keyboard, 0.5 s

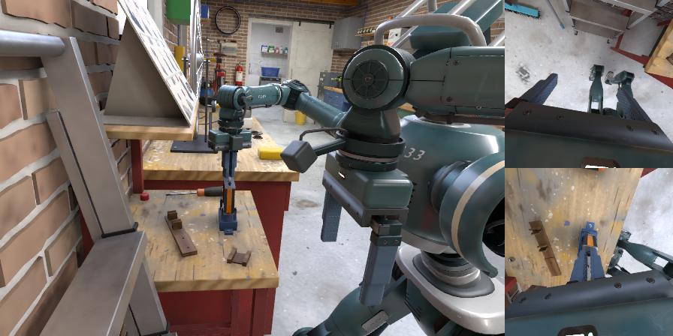R -47 302 848, 0 100 0, 86 0 52, 8. L 128 217 329, 0 100 0, -13 0 99, 110. Base. Camera 444, 2 32 95, 100 -6 0

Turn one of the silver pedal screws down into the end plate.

R> e49 z15
